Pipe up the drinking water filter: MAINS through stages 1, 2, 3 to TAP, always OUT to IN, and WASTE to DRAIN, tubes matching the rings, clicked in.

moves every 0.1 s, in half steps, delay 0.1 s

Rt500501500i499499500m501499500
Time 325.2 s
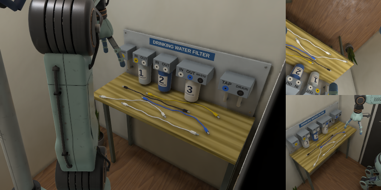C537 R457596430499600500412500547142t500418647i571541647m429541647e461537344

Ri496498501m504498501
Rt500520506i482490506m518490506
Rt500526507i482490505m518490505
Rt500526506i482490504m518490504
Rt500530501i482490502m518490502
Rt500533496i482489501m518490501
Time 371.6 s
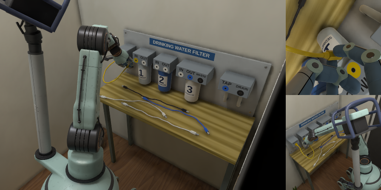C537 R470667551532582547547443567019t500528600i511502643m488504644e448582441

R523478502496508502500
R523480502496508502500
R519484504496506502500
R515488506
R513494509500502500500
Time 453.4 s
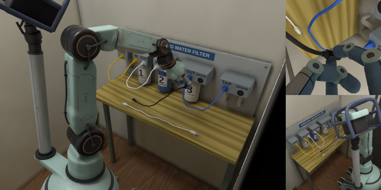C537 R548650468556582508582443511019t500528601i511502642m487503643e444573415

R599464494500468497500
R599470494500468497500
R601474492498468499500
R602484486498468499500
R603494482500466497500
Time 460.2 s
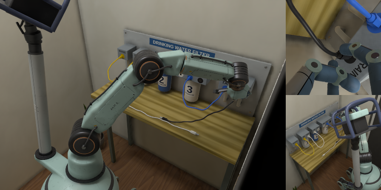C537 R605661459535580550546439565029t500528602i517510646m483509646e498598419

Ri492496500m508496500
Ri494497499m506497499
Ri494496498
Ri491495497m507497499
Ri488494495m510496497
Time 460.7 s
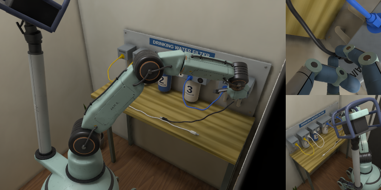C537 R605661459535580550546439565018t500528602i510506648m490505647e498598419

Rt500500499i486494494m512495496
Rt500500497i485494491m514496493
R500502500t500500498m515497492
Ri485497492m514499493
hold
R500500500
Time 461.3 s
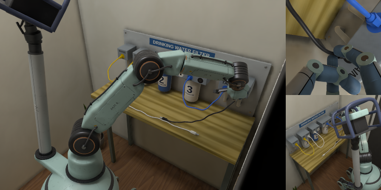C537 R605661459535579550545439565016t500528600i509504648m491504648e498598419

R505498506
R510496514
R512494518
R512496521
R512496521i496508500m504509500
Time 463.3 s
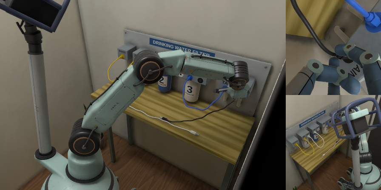C537 R605661459534580550546440565023t500528600i514505647m487510648e499598420

Rt500500502i507506501m492503500
Rm495501500
Ri503502500
Rt500500501i501501499
hold
Rm500500499
hold
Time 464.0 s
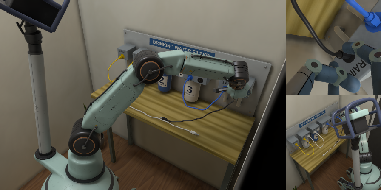C537 R605661459534580550546440565035t500528602i521512647m479513647e499598420

hold
Rm499500500
R500498497
R489482488
R477464477500502500500
R455450466500514500500
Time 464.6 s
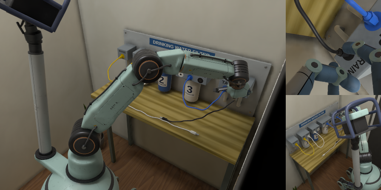C537 R604658458535580550546440565035t500528603i521512647m479512647e498597419

R434448461499528502500
R415456465499536502500
R406472471499536502500
R405486475499534502500
R404492477499534502500
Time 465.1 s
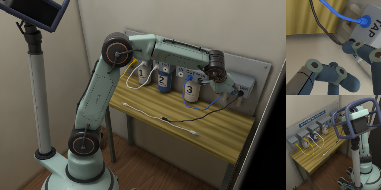C537 R584648448547580538562440550035t500528603i521512647m479512647e473581418

R401500477499536502500
R402512480499536502500
R411532481498536503500
R423552485498536503500
R442572491499536502500
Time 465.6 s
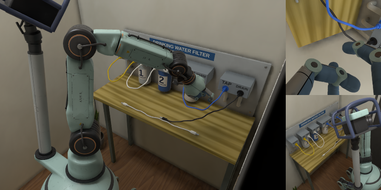C537 R558652442556581520576441527035t500528603i521512647m479512647e444574417

R461586497500536503500
R479590502500532503500
R491590506500530503500
R499588509502532501500
R503586510502532501500
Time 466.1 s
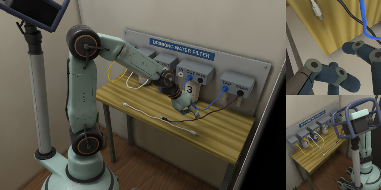C537 R550676441558582501582442502036t500528603i521512647m479512647e446574417

R505584511502530501500
R509576511500528500500
R510562510500524500500
R509542509500516500500
R504522505500508500500
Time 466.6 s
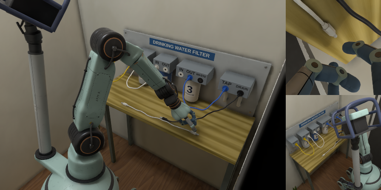C537 R552696443556582487580443482036t500528603i521512647m479512647e464580426

hold
R500500500
hold
hold
R504510508
R507522515502500501500
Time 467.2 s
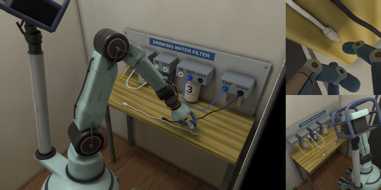C537 R553698444556582485579442480035t500528603i521512647m479512647e467581428

R507530517
R506534516
R503534510
R500530503
R500518500
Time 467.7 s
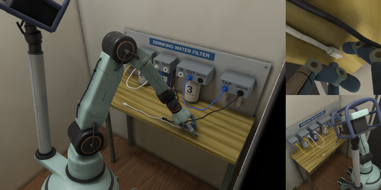C537 R554707447555582486579443480035t500528603i521512647m479512647e473586432

hold
hold
hold
Ri491495500m508495500
Ri487493496m513493496
Ri487492495m513492495
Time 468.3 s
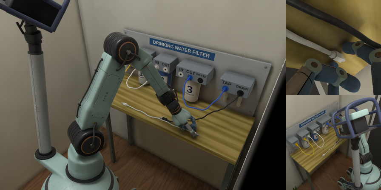C537 R554708447555582486579443480033t500528603i520511647m480512647e474587433

Ri485491491m514492493
Ri485492491m515492491
hold
Ri486496493m515495492
Ri486497493
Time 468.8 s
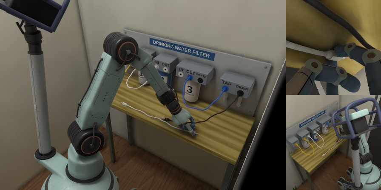C537 R554708447556582486579443479020t500528603i512503643m487504644e474586433

Rt500500498i486498493
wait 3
R495478504500492500500
R485452511500484500500
R464436526500476500500
R447434544500468500500
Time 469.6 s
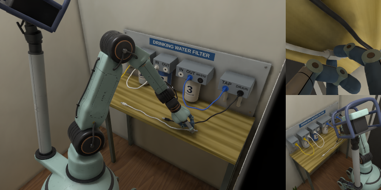C537 R553703449556582489580443484019t500528601i511502643m488504644e470583431

R438440554500464500500
R433448558500462500500
R434454559500460500500
R438458557500462500500
R439458560500462500500
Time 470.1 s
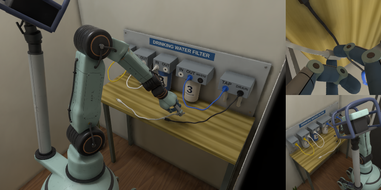C537 R537687463557582508581442512019t500528601i511502643m488504644e451575420

R442458562500462503500
R448458566500460503500
R459460569500460500500
R479464576500460500500
R500468580502462501500
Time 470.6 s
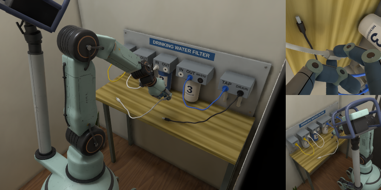C537 R522675480550582528571443540019t500528601i511502643m488504644e443573412

R526476577500462500500
R544482570500462500500
R549486559500466500500
R544488548500470500500
R529490532500478500500
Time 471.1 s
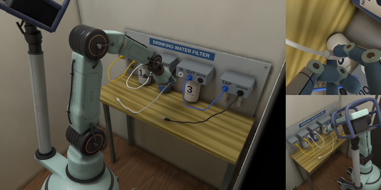C537 R528669501537582543554443562019t500528601i511502643m488504644e451575421

R516492519501486498500
R506496509
R503498502
hold
hold
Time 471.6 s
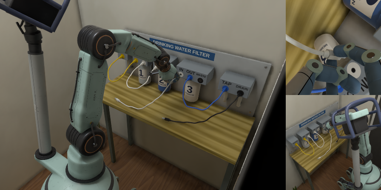C537 R533667506533582547546443568019t500528601i511502643m488504644e455577424

hold
hold
hold
hold
hold
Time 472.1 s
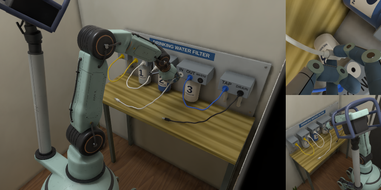C537 R533667506533582547546443568019t500528601i511502643m488504644e455577424

hold
hold
hold
R509492501497500505500
R520482502493498507500
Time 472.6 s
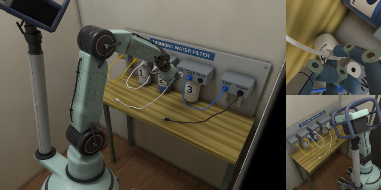C537 R533667506533582547546443568019t500528601i511502643m488504644e455577424

R526478501491498506500
R523478502489498505500
R521482505492498504500
R517488507495498504500
R512494511
